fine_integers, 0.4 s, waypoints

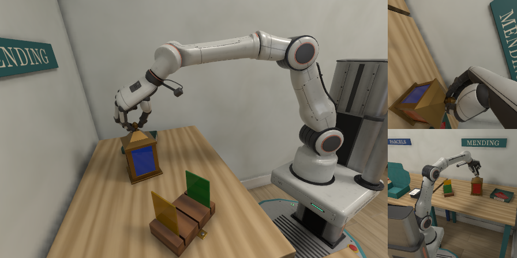R 708 -351 221, 1 -45 -89, 100 0 1, 15, tips 20 48 177, 34 83 178, 9 85 178, -15 61 80, -31 59 72. Camera 804 326 473, -42 -81 -40, -88 48 -5
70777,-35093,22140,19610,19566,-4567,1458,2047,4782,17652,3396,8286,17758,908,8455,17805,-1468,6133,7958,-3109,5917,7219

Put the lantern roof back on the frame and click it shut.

70778,-34974,22235,19595,19553,-4568,1917,2017,4462,17693,3367,8571,17762,894,8750,17851,-1504,6182,7919,-3038,5909,7217
